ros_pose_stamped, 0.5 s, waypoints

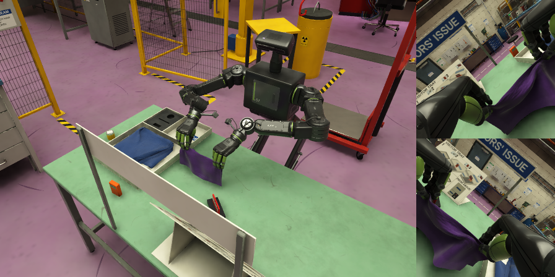R 610 -121 133, 36 8 -93, 91 20 37, 2, tips 15 35 124, 22 50 126, 6 53 127, -13 48 121, -28 48 109. L 613 63 131, 36 -8 -93, -91 20 -36, 0, tips 15 -33 123, 22 -49 125, 3 -46 125, -12 -47 121, -28 -49 110. Base. Camera 1382 671 1055, -60 -51 -62, -64 77 -2
right_pose: {position: {x: 0.6096, y: -0.1211, z: 0.1325}, orientation: {x: 0.616, y: 0.765, z: 0.148, w: 0.116}}
right_gripper: {position: 0.0017}
right_thumb: {thumb_x: 0.0150, thumb_y: 0.0348, thumb_z: 0.1242}
right_index: {index_x: 0.0217, index_y: 0.0503, index_z: 0.1257}
right_middle: {middle_x: 0.0058, middle_y: 0.0525, middle_z: 0.1275}
right_ring: {ring_x: -0.0129, ring_y: 0.0475, ring_z: 0.1215}
right_little: {little_x: -0.0279, little_y: 0.0484, little_z: 0.1093}
left_pose: {position: {x: 0.6129, y: 0.0629, z: 0.1308}, orientation: {x: -0.614, y: 0.767, z: -0.145, w: 0.116}}
left_gripper: {position: 0.0000}
left_thumb: {thumb_x: 0.0153, thumb_y: -0.0334, thumb_z: 0.1234}
left_index: {index_x: 0.0216, index_y: -0.0488, index_z: 0.1252}
left_middle: {middle_x: 0.0033, middle_y: -0.0464, middle_z: 0.1250}
left_ring: {ring_x: -0.0123, ring_y: -0.0468, ring_z: 0.1214}
left_little: {little_x: -0.0280, little_y: -0.0491, little_z: 0.1096}
base: {forward: 0.0000, left: 0.0000, turn_left: 0.000}

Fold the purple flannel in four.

right_pose: {position: {x: 0.5650, y: -0.1211, z: 0.1075}, orientation: {x: 0.614, y: 0.762, z: 0.163, w: 0.128}}
right_gripper: {position: 0.0000}
right_thumb: {thumb_x: 0.0198, thumb_y: 0.0733, thumb_z: 0.1044}
right_index: {index_x: 0.0184, index_y: 0.0277, index_z: 0.1144}
right_middle: {middle_x: 0.0047, middle_y: 0.0376, middle_z: 0.1192}
right_ring: {ring_x: -0.0127, ring_y: 0.0470, ring_z: 0.1212}
right_little: {little_x: -0.0278, little_y: 0.0484, little_z: 0.1093}
left_pose: {position: {x: 0.5680, y: 0.0633, z: 0.1058}, orientation: {x: -0.612, y: 0.764, z: -0.159, w: 0.127}}
left_thumb: {thumb_x: 0.0193, thumb_y: -0.0674, thumb_z: 0.1073}
left_index: {index_x: 0.0184, index_y: -0.0271, index_z: 0.1134}
left_middle: {middle_x: 0.0051, middle_y: -0.0360, middle_z: 0.1188}
left_ring: {ring_x: -0.0123, ring_y: -0.0470, ring_z: 0.1211}
left_little: {little_x: -0.0280, little_y: -0.0490, little_z: 0.1096}
base: {forward: 0.0000, left: -0.0002, turn_left: 0.000}
